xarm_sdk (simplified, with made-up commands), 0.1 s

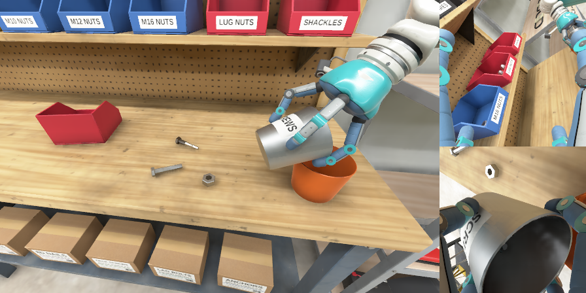R 417 -70 128, -16 58 -80, -51 -74 -43, 80, tips 0 -49 123, 47 0 123, 0 45 123, -46 0 123. L 416 349 387, 37 -93 -8, -93 -37 -2, 126, tips 0 73 123, 73 0 123, 0 -73 123, -73 0 123. Camera 162 14 292, 79 13 -60, 17 -99 0
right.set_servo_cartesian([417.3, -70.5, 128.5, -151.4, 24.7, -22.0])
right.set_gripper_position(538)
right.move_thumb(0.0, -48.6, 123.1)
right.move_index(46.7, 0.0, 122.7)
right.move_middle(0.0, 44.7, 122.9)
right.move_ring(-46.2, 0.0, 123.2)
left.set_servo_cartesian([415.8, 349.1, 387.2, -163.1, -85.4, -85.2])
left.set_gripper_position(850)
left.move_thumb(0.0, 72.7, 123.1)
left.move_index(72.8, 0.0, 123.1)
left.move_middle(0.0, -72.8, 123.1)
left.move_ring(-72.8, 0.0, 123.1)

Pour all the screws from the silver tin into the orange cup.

right.set_servo_cartesian([418.9, -76.2, 132.2, -143.7, 29.9, -18.4])
right.set_gripper_position(437)
right.move_thumb(0.0, -37.5, 122.1)
right.move_index(33.7, -4.0, 122.7)
right.move_middle(-3.0, 31.4, 121.8)
right.move_ring(-26.2, -4.0, 120.1)
left.set_servo_cartesian([415.8, 349.3, 387.1, -162.6, -85.4, -85.7])
